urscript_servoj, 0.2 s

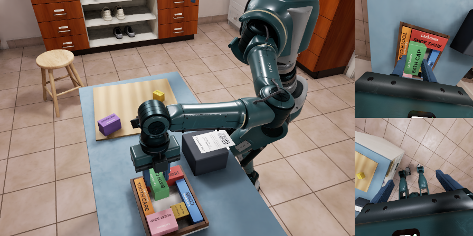R joints 122 31 -93 99 -61 99 -111, 404 -102 1165, 0 0 -100, 0 -100 0, 110. L joints 103 119 -92 77 -98 98 -82, 130 723 967, 1 -1 -100, -64 -76 0, 39. Torso joints 393. Base. Camera -123 1100 1560, 35 -67 -65, -88 -47 1
servoj([2.1311, 0.5414, -1.6156, 1.7204, -1.0566, 1.7358, -1.9287]) # right
rq_move(0) # right
servoj([1.7989, 2.0755, -1.6086, 1.3489, -1.7057, 1.7038, -1.4330]) # left
rq_move(166) # left
set_torso([0.393])
set_base([0.000, 0.000, 0.0000])

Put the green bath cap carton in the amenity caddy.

servoj([1.7920, 2.0730, -1.6399, 1.2990, -1.7093, 1.6585, -1.5004]) # left
rq_move(183) # left
set_base([0.000, 0.000, -0.0003])
